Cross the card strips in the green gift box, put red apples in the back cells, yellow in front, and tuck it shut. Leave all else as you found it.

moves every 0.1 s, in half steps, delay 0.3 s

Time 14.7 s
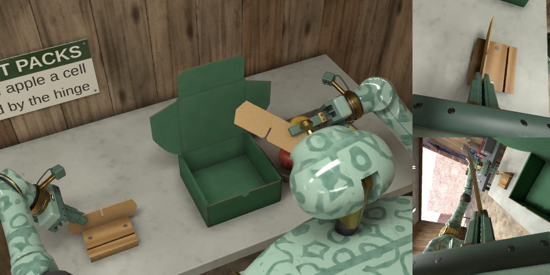C543 R546701465408523468499580560002e644738457 L424750447556580522539498408002e430714373

R506532516520516474500 L568440526
R507530515519516473500 L586468531
R509530516519516473500 L595490536
R507530518519516476500 L597502538
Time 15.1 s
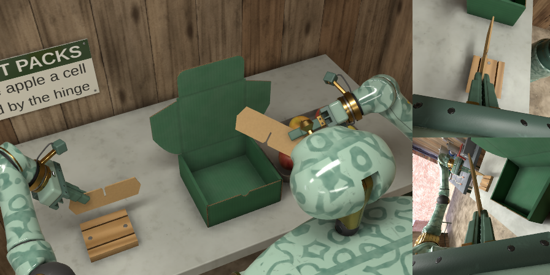C543 R547707468411542483519570569002e648731459 L430733450555581522539498408002e429708373

R507530518519516476500 L599504538
R509530516520518474500 L598504537e524530540
R510530515520518474500 L598504537
R510528515519516476500 L597504538
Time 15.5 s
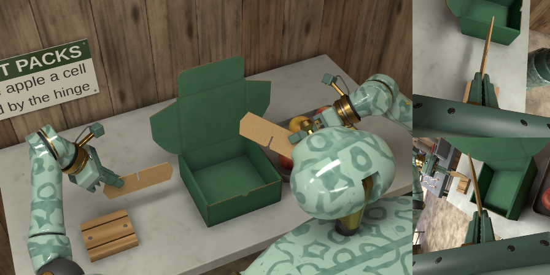C543 R548713472420560501540553574002e651724461 L451730458555580522539498408002e431712377

R509528516519516476500 L597504538
R509528516519516473500 L597504538
R510526515519516473500 L597504538501500502500e542518551
R512526516519516476500 L598504537e546516553
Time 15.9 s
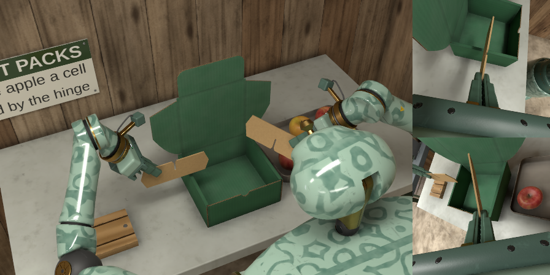C543 R550719476434572520558533574002e650717464 L472730466555580523540499408002e437718387

R510524515517514477500 L594504535e548510549
R509518511514512483500 L572502528
R505512506511508488500 L548502516
R503506503505504493500 L522502507
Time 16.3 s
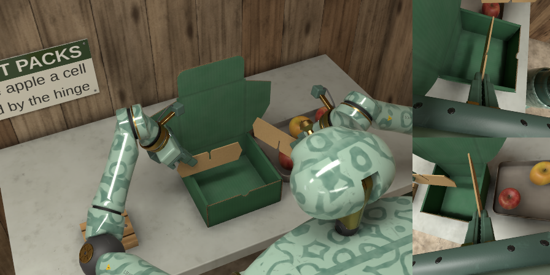C543 R552725480452579538571510569002e646711468 L494731475555580523539499408002e446721398

L507502502
hold
R500502497
hold
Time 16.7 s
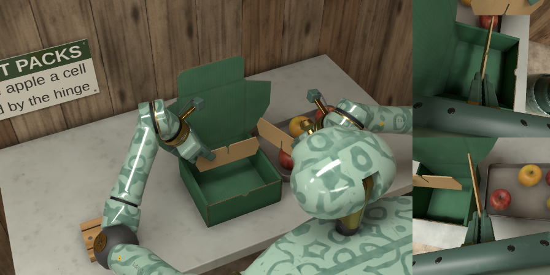C543 R553727482460580545575500566002e642707470 L503731478555580523540500408002e452722404

hold
R500502497
R500504497 L499502498
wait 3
L503520497
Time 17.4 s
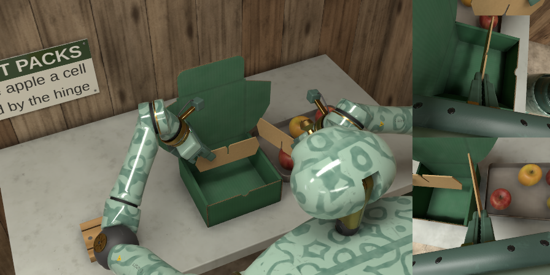C543 R553727481460580545575500566002e642707470 L503731478555580523540500408002e452722404

R496500498 L505544496
R476502494500506500500e472482514 L503568497
R453504488500512500500e443464523 L502582499
R427504484500518500500e413446528 L502578499
